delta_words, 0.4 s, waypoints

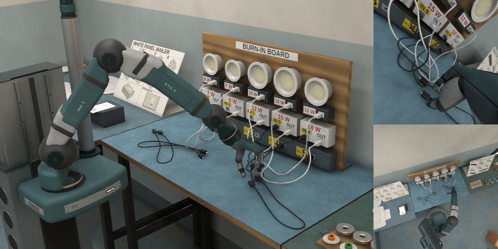R 167 756 1422, 1 100 -7, 99 0 16, 14, tips 15 26 124, 15 67 126, 6 44 74. Base. Camera 802, -2 38 93, 100 5 0

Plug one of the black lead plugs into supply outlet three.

R right 2 down 32 away 1 tipaway 0 open 1t500500500i500500500m500500499 B500500500
